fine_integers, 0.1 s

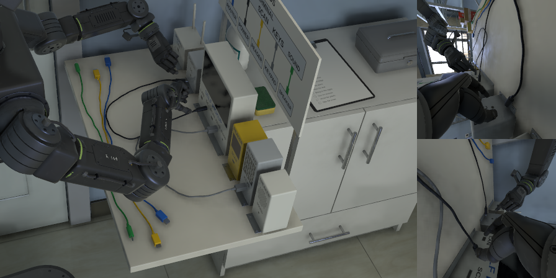R 578 133 918, 70 -7 -71, 10 99 0, 17, tips 13 19 104, 13 60 105, 6 37 62, -8 34 55, -18 32 50. L 614 302 914, 67 -22 -71, 31 95 0, 17, tips 12 -19 104, 13 -60 106, 5 -37 62, -8 -33 55, -18 -32 50. Base. Camera -84 -1143 2263, 35 60 -72, 90 -42 9
57779,13254,91798,1212,23545,-532,1680,1294,1892,10426,1293,6008,10491,564,3657,6230,-797,3402,5512,-1801,3241,5018,61428,30210,91373,3644,23314,-1518,1698,1204,-1867,10446,1251,-5968,10571,508,-3681,6234,-794,-3343,5522,-1802,-3247,4976,0,0,0

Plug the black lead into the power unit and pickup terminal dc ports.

59489,13186,90529,1213,23545,-526,1681,1286,1830,10431,1245,6001,10484,563,3658,6240,-798,3404,5517,-1779,3288,4979,62323,30142,88215,3776,23372,-1558,1678,1212,-1858,10454,1243,-5998,10571,500,-3735,6195,-797,-3360,5489,-1787,-3248,4981,0,-4,-4
